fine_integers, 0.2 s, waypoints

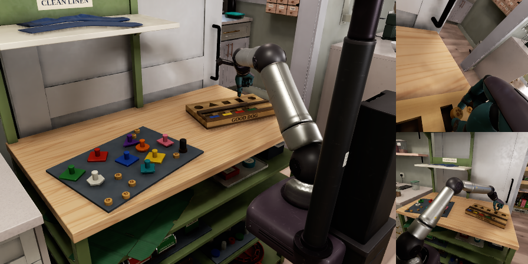R 677 -389 73, 2 -4 -100, 53 -85 5, 8, tips 16 31 124, 15 62 125, 7 45 63, -11 43 56, -22 41 51. Base. Camera -322 758 625, 67 -59 -45, -66 -75 2
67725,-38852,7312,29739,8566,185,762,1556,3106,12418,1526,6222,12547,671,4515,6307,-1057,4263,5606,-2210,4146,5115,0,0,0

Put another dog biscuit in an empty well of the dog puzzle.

67720,-38729,7316,29729,8562,182,0,1656,3806,12218,1626,5522,12347,668,4521,6305,-1077,4281,5575,-2144,4164,5185,0,-3,0
